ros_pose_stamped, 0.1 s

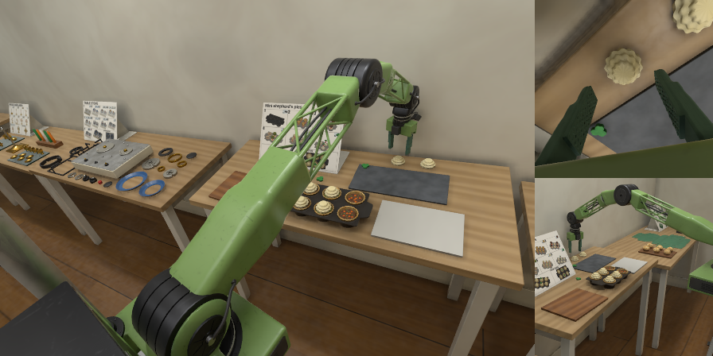R 1137 -20 71, -1 0 -100, -24 -97 0, 70. Base. Camera -12 -375 822, 56 59 -58, 62 -77 -18
pose: {position: {x: 1.1365, y: -0.0201, z: 0.0705}, orientation: {x: 0.993, y: -0.121, z: -0.005, w: 0.001}}
gripper: {position: 0.0702}
base: {forward: 0.0000, left: 0.0000, turn_left: 0.000}

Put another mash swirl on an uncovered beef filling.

pose: {position: {x: 1.1421, y: -0.0237, z: 0.0636}, orientation: {x: 0.993, y: -0.121, z: -0.002, w: 0.001}}
base: {forward: 0.0001, left: 0.0002, turn_left: 0.000}
